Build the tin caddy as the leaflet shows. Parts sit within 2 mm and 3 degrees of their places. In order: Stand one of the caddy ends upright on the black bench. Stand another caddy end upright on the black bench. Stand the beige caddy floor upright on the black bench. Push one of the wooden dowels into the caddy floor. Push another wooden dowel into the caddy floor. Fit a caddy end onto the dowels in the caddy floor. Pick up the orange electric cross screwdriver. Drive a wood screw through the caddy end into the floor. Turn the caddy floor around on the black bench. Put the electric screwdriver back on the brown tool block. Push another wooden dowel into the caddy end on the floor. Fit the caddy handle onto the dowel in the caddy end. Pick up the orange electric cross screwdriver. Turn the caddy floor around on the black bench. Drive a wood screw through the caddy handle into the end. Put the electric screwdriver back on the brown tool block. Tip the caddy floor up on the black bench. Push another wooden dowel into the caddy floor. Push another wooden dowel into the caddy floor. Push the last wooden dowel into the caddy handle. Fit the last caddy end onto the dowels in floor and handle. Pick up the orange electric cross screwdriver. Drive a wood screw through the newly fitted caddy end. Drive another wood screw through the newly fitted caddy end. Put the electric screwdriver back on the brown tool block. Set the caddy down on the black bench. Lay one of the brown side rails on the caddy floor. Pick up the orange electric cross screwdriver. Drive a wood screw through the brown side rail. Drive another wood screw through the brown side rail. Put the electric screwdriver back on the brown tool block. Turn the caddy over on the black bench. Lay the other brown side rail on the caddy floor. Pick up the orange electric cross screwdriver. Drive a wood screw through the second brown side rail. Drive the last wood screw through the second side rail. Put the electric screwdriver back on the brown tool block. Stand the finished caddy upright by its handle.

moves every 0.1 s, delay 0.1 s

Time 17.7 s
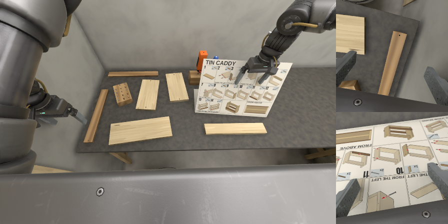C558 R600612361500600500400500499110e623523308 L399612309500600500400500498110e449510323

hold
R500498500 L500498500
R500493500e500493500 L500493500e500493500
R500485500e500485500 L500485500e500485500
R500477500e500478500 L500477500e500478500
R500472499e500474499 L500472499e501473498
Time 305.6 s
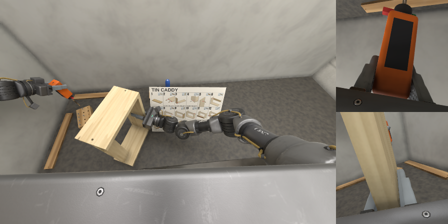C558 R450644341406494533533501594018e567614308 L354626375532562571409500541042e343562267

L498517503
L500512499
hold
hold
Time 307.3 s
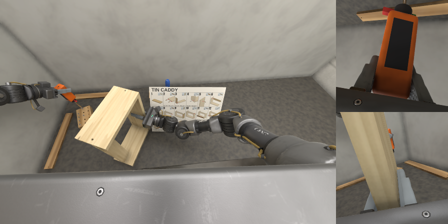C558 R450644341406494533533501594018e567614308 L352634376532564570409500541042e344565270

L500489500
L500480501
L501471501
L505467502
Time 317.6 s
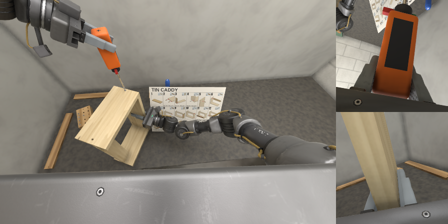C558 R450644341406494533533501594018e567614308 L459550342572563528464500593042e359531295

L501506501
hold
hold
L500507501
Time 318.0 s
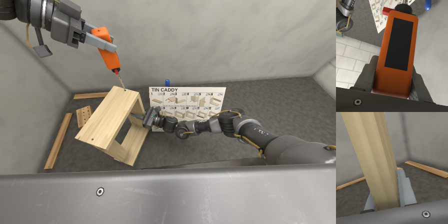C558 R450644341406494533533501594018e567614308 L459551342572564528464500593042e359531296

hold
hold
hold
L501508502
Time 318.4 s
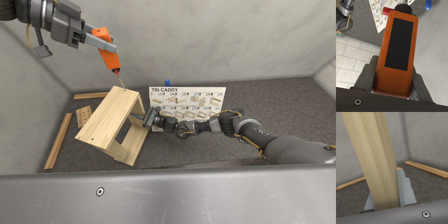C558 R450644341406494533533501594018e567614308 L459551342572563528464500593042e359531295

hold
hold
L500508501
hold
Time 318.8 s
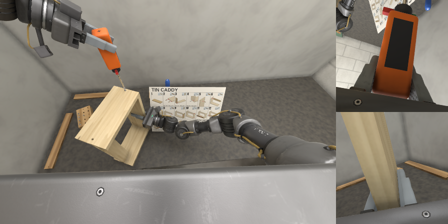C558 R450644341406494533533501594018e567614308 L459551342572564528464500593042e359531296

L500508501
hold
hold
L501509502
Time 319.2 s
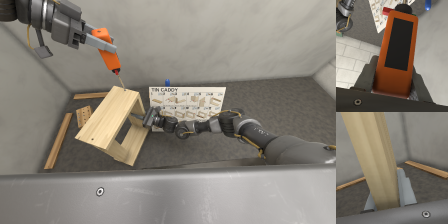C558 R450644341406494533533501594018e567614308 L459551342572563528464500593042e358532296

hold
hold
L500509501
hold
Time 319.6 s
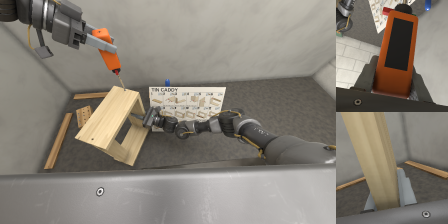C558 R450644341406494533533501594018e567614308 L459551342572563528464500593042e359532296

L500509501
hold
L501509502
L501510502
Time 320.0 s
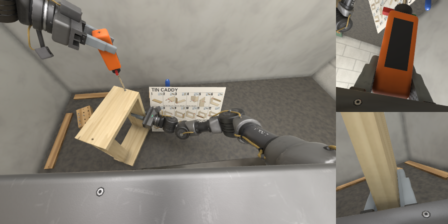C558 R450644341406494533533501594018e567614308 L459552342572563528464500593042e358532296

hold
hold
hold
L500510501
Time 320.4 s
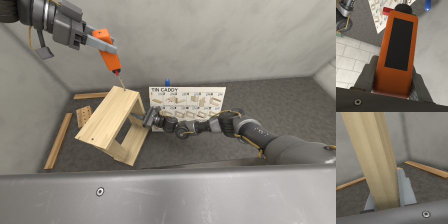C558 R450644341406494533533501594018e567614308 L459552342572563528464500593042e358532296

hold
hold
L501510502
L501510502
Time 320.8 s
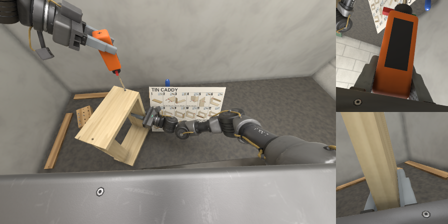C558 R450644342406494533533501594018e567614308 L459552342572563528464500593042e358532296

hold
L500511501
hold
hold
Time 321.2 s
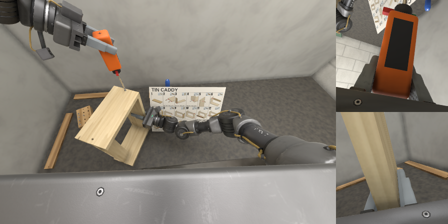C558 R450644342406494533533501594018e567614308 L459552342572563528463500593042e358532295

L501511502
hold
L501511502
hold
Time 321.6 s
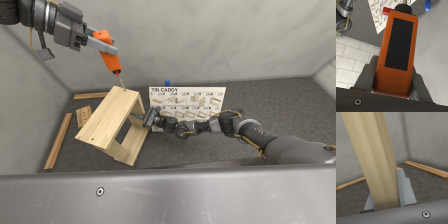C558 R450644342406494533533501594018e567614308 L459552342572563528463500593042e358532296

L500511502
hold
L500511502
hold
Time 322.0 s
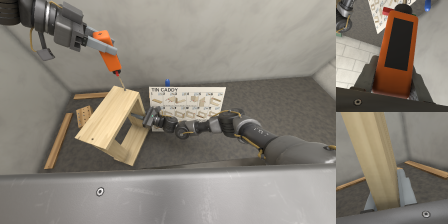C558 R450644342406494533533501594018e567614308 L459553342572563528463500593042e358533296

L501512501
hold
hold
hold
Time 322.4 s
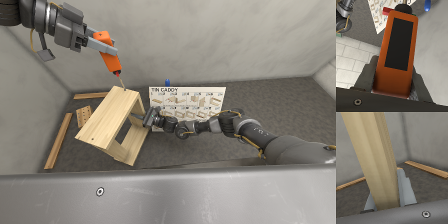C558 R450644342406494533533501594018e567614308 L459553342572563529463500593042e358533296

hold
hold
hold
hold
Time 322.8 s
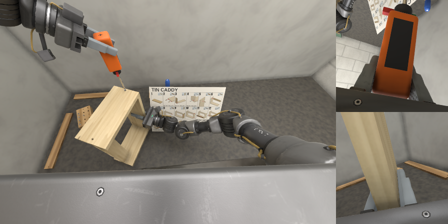C558 R450644342406494533533501594018e567614308 L459553342572563529463500593042e358533296

L500511502
hold
hold
L501511502
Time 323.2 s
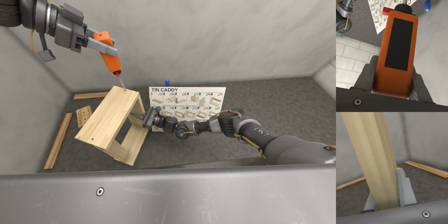C558 R450644342406494533533501594018e567614308 L459553342572563528463500593042e358533295

hold
hold
L500511502
hold
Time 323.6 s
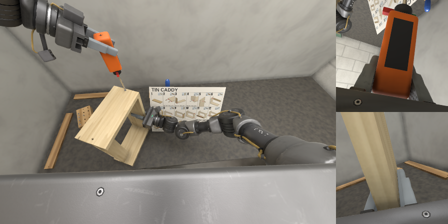C558 R450644342406494533533501594018e567614308 L459553342572563528463500593042e358533296

L500512502
hold
L501512501
hold
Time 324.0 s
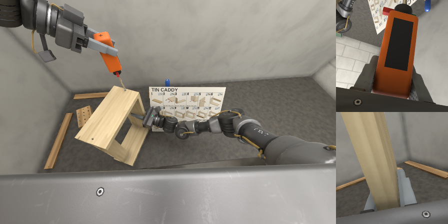C558 R450644342406494533533501594018e567614308 L459554342572563529463500593042e358533296

L501512502
hold
L500512502
hold
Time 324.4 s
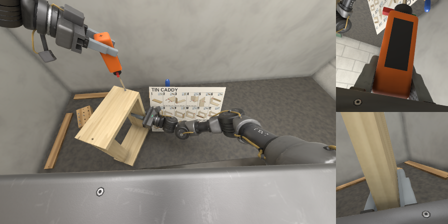C558 R450644342406494533533501594018e567614308 L459554342572563529463500593042e358533296

L501513502
hold
hold
hold
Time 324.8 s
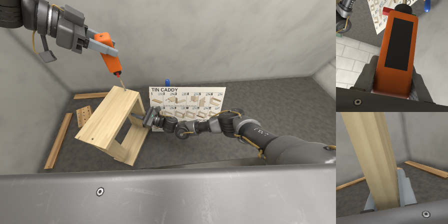C558 R450644342406494533533501594018e567614308 L459554342572563529463500593042e358533296

L500513502
hold
hold
L501513502
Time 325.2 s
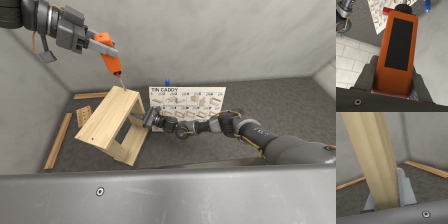C558 R450644342406494533533501594018e567614308 L459554342572563529463500593042e358534296

hold
L501513502
hold
L501514501
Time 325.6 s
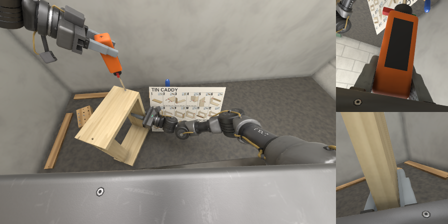C558 R450644342406494533533501594018e567614308 L459554342572563529463500593042e358534296

hold
hold
L501513502
hold
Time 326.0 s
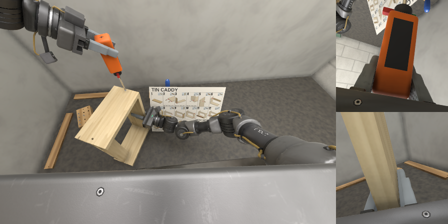C558 R450644342406494533533501594018e567614308 L459555342572563529463500593042e358534296

hold
hold
hold
hold
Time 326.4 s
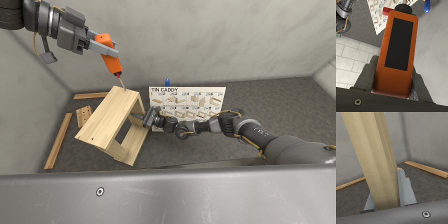C558 R450644342406494533533501594018e567614308 L459555342572563529463500593042e358534296

hold
hold
hold
hold
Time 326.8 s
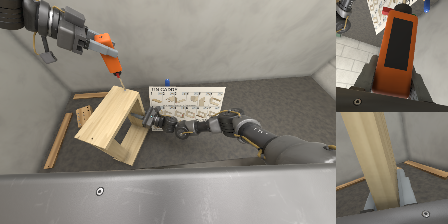C558 R450644342406494533533501594018e567614308 L459555342572563529463500593042e358534296

L500513502
hold
hold
L501513501
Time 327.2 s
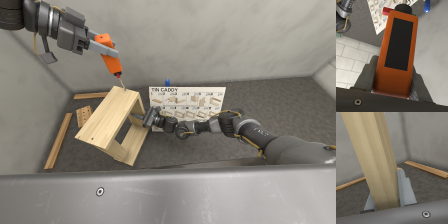C558 R450644342406494533534501594018e567614308 L459555342572563529463500593042e358534296

hold
hold
hold
hold
